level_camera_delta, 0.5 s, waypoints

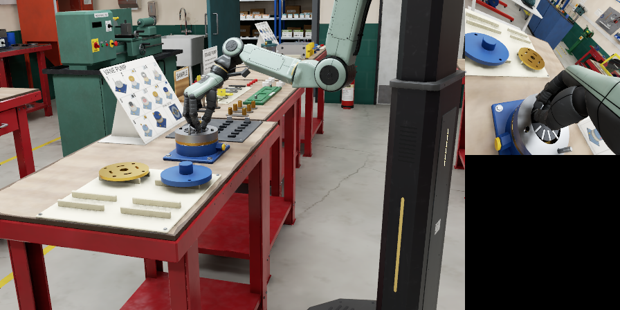R -112 388 1559, -7 100 -4, -88 -8 -46, 0, tips 20 47 149, 30 66 150, 8 66 150, -13 52 67. Base. Camera 490, -1 30 95, 100 2 0

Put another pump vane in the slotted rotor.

R500504500t501512496i499493497m499494497r500500500 B500500500
